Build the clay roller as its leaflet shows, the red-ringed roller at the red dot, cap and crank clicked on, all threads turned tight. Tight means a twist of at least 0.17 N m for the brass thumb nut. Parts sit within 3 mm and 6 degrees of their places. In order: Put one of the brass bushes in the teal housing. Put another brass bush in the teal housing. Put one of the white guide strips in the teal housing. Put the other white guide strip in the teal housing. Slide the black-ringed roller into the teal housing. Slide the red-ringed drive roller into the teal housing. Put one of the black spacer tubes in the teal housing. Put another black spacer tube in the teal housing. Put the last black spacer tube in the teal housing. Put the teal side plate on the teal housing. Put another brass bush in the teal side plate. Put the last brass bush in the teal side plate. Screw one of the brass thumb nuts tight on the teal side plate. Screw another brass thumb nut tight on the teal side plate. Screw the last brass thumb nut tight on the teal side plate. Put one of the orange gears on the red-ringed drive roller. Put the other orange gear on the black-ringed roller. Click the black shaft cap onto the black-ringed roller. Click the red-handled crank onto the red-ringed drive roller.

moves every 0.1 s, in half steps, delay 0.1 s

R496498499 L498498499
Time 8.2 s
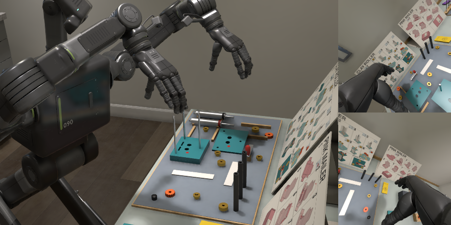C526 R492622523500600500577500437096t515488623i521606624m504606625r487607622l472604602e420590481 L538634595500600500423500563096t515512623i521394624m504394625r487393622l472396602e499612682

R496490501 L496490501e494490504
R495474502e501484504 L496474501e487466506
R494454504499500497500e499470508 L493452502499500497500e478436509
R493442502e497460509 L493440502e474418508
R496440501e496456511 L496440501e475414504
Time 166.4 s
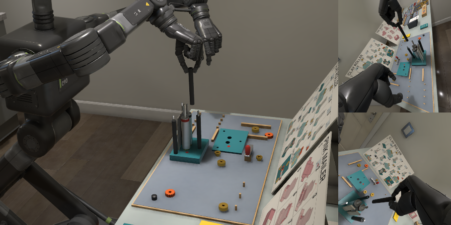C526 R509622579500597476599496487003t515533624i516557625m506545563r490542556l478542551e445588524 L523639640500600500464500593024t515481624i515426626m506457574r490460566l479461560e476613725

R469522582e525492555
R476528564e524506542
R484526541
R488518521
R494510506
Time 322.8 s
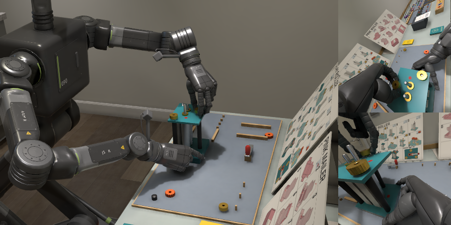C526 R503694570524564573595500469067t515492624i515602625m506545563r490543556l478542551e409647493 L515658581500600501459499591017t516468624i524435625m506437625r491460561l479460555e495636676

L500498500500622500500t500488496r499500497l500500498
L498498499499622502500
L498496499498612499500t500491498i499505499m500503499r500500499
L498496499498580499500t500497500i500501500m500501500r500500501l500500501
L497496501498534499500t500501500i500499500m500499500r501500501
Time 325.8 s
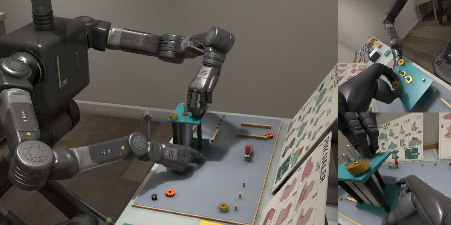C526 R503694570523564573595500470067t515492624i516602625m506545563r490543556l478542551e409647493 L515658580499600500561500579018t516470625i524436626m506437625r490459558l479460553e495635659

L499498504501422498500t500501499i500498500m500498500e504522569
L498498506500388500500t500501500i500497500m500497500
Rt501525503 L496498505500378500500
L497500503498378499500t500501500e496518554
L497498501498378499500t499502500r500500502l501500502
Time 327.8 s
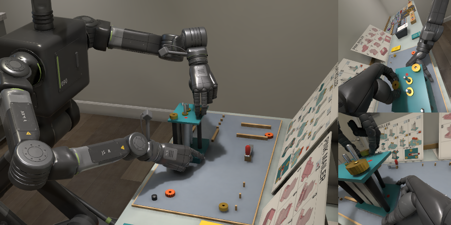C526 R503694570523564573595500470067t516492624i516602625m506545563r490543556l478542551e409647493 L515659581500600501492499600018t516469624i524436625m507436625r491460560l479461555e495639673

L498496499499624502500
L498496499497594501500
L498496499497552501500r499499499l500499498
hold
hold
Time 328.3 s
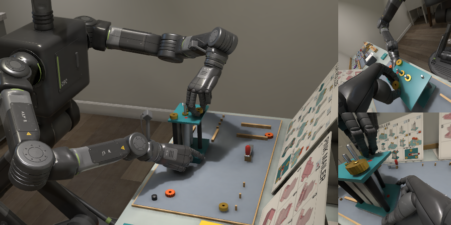C526 R503694570523564573595500470067t516492624i516602625m506545563r490543556l478542551e409647494 L515658580500600500567500574018t515469624i524436625m507436625r490459557l479459552e495634657

Lt498488497r500499499l500499499
L497496501501498498500t499492498i500504499m500503499
L497496501501492498500t500498500i500501500m500501500r500500501l500500501
L497498503500476500500t501501500i500499500m500499500r500501501l500501501
L499498504500438500500t500501500i500498500m500498500
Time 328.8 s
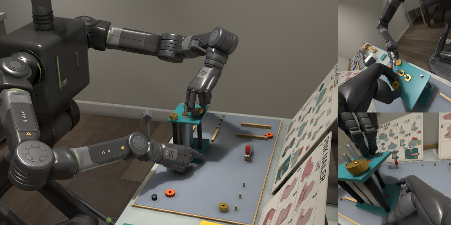C526 R503694570524564573595500469067t516492624i516602625m506545563r490543556l478542551e409647493 L515658580500600500567500575019t515470624i524436625m507436625r490458556l478458551e495633657

L498498506500402500500t500501500i500497500m500498500
L498498506500384500500t501502500m500498500e500522587
Rt499525503 L496498505497382501500
L497498503498380499500i500501500
L496498501498382499500
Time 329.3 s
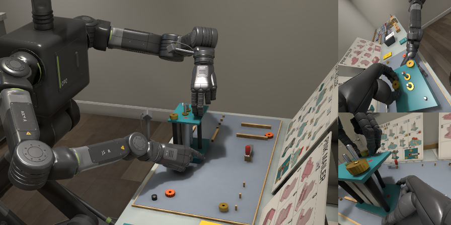C526 R503694570524564573595500469066t516492624i516602625m506545563r490543556l478542551e409647494 L515658581500600501511499599024t515472625i524433625m507433625r490459557l478459552e495638672

L496498501500378500500
L497498501497376501500t500496500i499500500m500503500r500501509l501502508
L498498499498374499500t500494500m500505500
L498498499498384499500
L498498499500426500500t500497499i500502500m500501499r500499502
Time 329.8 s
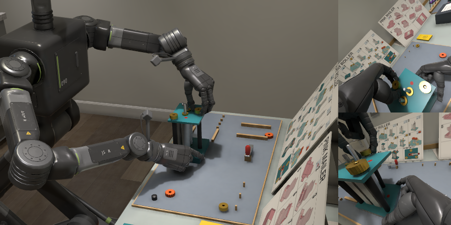C526 R503694570523564573595500470067t516492624i516602625m506545563r490543556l478542551e409647494 L514658581499600500418500557021t515470625i523433625m507435626r490460564l479461558e495638670

L497498501500478500500t502493497i500505499m499503498r500499498l500499498
L501498503502542501500t502491497i500506499m499504498r500500497l501500497
L501498504502588501500r500500497l501500497
L501498504500614500500t501490498i499505499m500505499r500500497l501500498e503500571
L501498503500622500500t500489497i499506498m500505498r500500497l500500498
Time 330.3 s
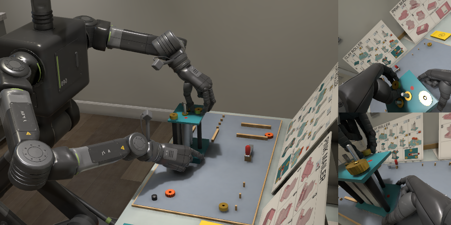C526 R503694570523564573595500470067t516492624i516602625m506545563r490543556l478542551e409647494 L514658581499600501414499551018t516469624i524435625m506436625r490460563l479461557e495638668

L501498503499622502500t500489497r500500497l500500498
L500498500499622502500i499507498m500506498r500500497l500500498
L500498500497622501500l500499498
L500498500497622501500m500505498r500499497l500499498
L500496500497622501500
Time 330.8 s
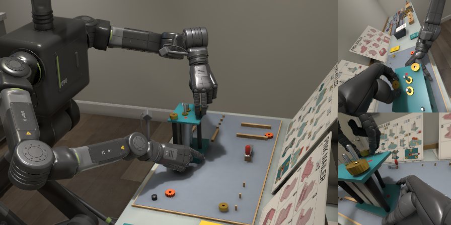C526 R503694570523564573595500470067t516492624i516602625m506545563r490543556l478542551e409647493 L515659581500600501494499600018t516469624i523435625m506436625r490460559l479460554e495637674

L498496499498616499500t499491498i500505499m500504499l500500499
L498496499498584499500t500497500i500502500m500501500r500500501
Lt500501500i500499500m500499500l500500501
L497498501500472500500i500498500r500501501
L499498504501416498500t500501500i500498500m500498500
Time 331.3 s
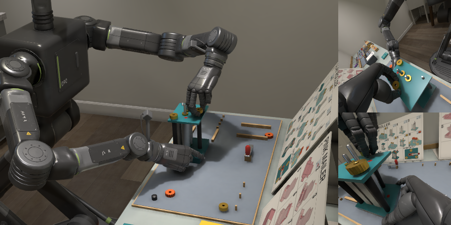C526 R503694570523564573595500470067t516492624i516602625m506545563r490543556l478542551e409647494 L515658580500600500565500576020t516470625i524435625m506436625r491459558l478460552e495633658

L498498506500384500500t500501499i500498500m500497500
L496498505498378499500i499500500
L497500503498378499500i500501500r500500501e496524549
L497498503498378499500t500502500i500501500r500500503l501501502
L497498501497376501500
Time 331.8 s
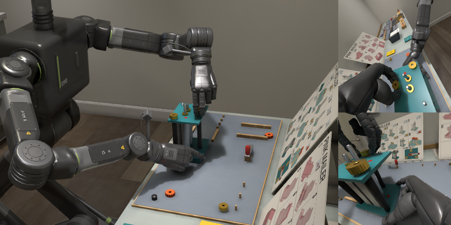C526 R503694570523564573595500470067t516492624i516602625m506545563r490543556l478542551e409647493 L515658581500600501489499599024t516472624i523433625m506433625r491460559l478460553e495638674

L497498501500374500500t499500500i500499500m500501500r499500506l500501506
L498498499500372500500t499497500m500505500
L498496499500374500500
L498496499498412499500t500497500m500505500
L497498501501464498500t500497500m500499500
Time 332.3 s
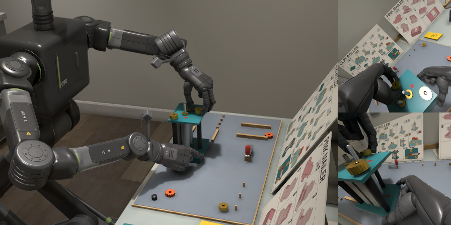C526 R503694570523564573595500470067t516492624i516602625m506545563r490543556l478542551e409647493 L514658581499600500410499545022t515471624i523433625m506436625r490460565l478461559e495639666

L499498504503532499500t501498500i500501500m500502499
L501498504502582501500t501494499i500503500m500505498r500500498l501500498
L502498505499610502500t501495499i500503499r500500497
L501498503499620502500t500494498i500503499l501499497
L500498500498622499500t499493498i499503499m500504498r500500497
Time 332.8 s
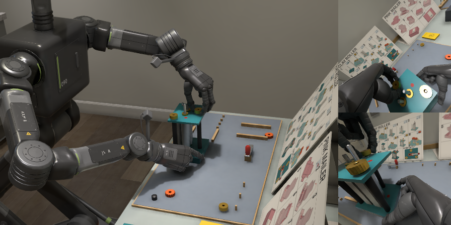C526 R502694570523564573595500470067t516492624i516602625m506545563r490543556l478542551e409647493 L514658581499600501423499564019t516469624i524434625m506437625r490460564l479461558e495639670

L500498500498622499500t499493498i499504499m500505498r500500497l501500498
L500498500497622501500t499491497m500506498l500500498
L500498500499620502500i500504499r500500497l500500498
L498498499500622500500l500500498
L498496499498620499500t499492498m500505498l500500498
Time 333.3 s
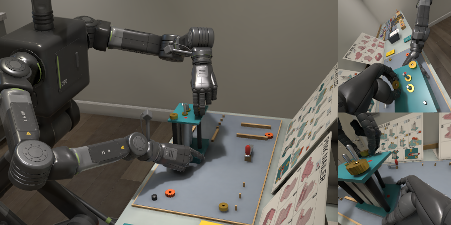C526 R502694570523564573595500470067t516492624i516602625m506545563r490543556l478542551e409647493 L515659581499600501510499600018t516469624i523434625m506437625r490460560l479460555e495639671

L496496501498592499500t500497499i500501499m500502499r500499500l501500500
L496496501498552499500t501500500i500499500m500499500r500500501l500500501
L497498503501486498500t500501500i500498500m500498500
L499498504500426500500t500501500i500497501m500497500l500500501
L500498506500388500500i500499500m500498500
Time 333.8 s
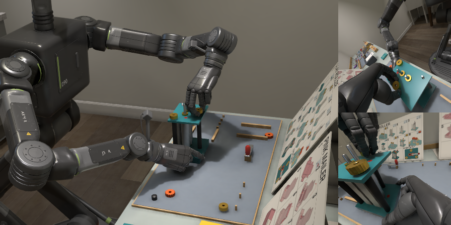C526 R502694570523564573595500470067t516492624i516602625m506545563r490543556l478542551e409647493 L515658580500600500562500578021t516471624i524434625m506436625r490460560l478460554e495634659

L498498506498378499500i500501500
L497498503498380499500e500504561
L496500501498378499500
L497496501500378500500
L497498501500374500500t499501500i500499500r500500503l501500502
